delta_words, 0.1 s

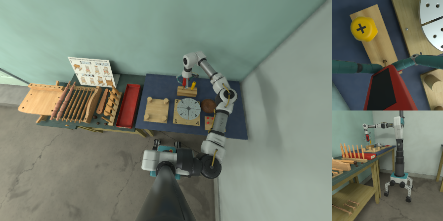R 169 881 576, 3 99 -10, -84 -3 -55, 25, tips 0 -16 165, 14 4 167, -22 14 167. Base. Camera 1850, 0 93 36, 100 0 0

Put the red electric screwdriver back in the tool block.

R down 29 near 1 cw 3 close 15t500507496i488499493m515489492 B500500500
